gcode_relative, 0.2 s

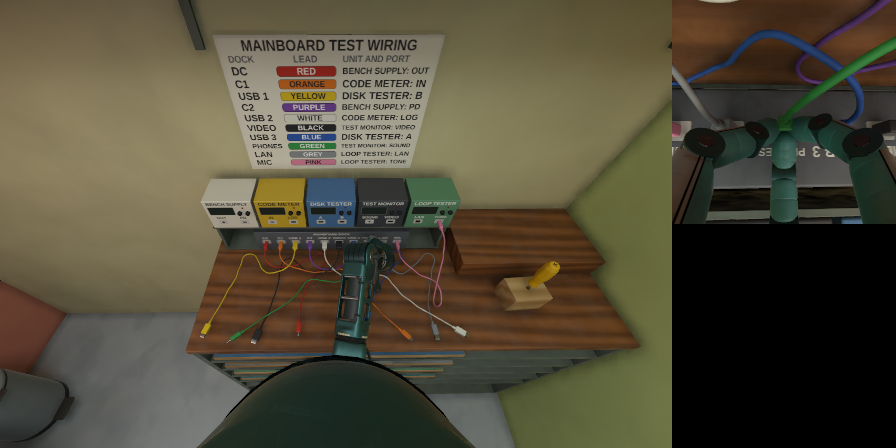R 598 -106 61, 74 5 -67, 28 88 38, 1, tips 0 -12 153, 12 7 153, 0 0 148. Base. Head 0 50. Camera 107 0 763, 64 0 -77, 0 -100 0

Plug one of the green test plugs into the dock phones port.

G91 G1 X-5.5 Y-0.1 Z0.9 A0.0 B0.0 C0.0 S0.0
M100 (thumb) 0.0 -2.2 1.2
M100 (index) 2.2 1.1 1.3
M100 (middle) -3.3 1.2 1.4
